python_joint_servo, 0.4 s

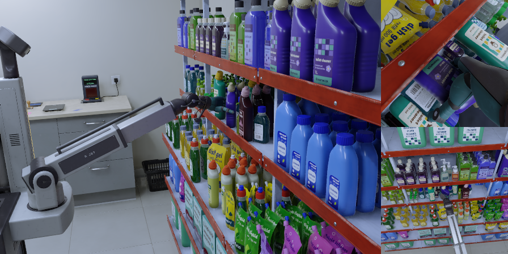R joints -10 109 233 -3 -35 -89, 930 112 399, 85 -49 -20, 45 87 -19, 93, tips 15 -20 116, 21 114 112, 4 117 116, -13 116 113, -29 111 91. Torso joints 513. Base. Camera 328 -1575 832, 21 94 -27, 97 -23 -4
arm.servo_j([-0.168, 1.908, 0.233, -0.045, -0.614, -1.560])
arm.gripper.move(0.093)
arm.move_thumb(0.015, -0.020, 0.116)
arm.move_index(0.021, 0.114, 0.112)
arm.move_middle(0.004, 0.117, 0.116)
arm.move_ring(-0.013, 0.116, 0.113)
arm.move_little(-0.029, 0.111, 0.091)
torso.move(0.513)
base.move(0.000, 0.000, 0.000)

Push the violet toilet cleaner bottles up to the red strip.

arm.servo_j([-0.164, 1.908, 0.233, -0.043, -0.614, -1.564])
arm.move_middle(0.004, 0.113, 0.117)
arm.move_little(-0.029, 0.111, 0.092)
